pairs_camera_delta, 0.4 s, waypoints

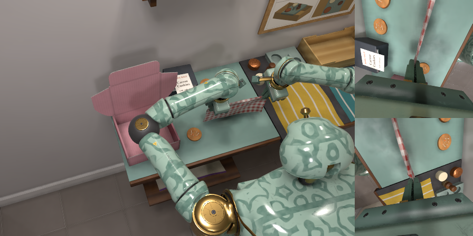R 334 -87 1270, -11 31 94, -25 -93 28, 2. L 127 -39 1229, -11 32 94, 26 92 -29, 2. Base. Camera 1145, 5 -51 -86

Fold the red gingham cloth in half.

R: position x=+14 y=+94 z=+30 rotation rx=-0.3 ry=+0.1 rz=-0.1 grip=-2 | L: position x=+14 y=+95 z=+29 rotation rx=-0.3 ry=+0.0 rz=+0.0 grip=+3 | base forward=+0 left=+0 turn_left=+0.0
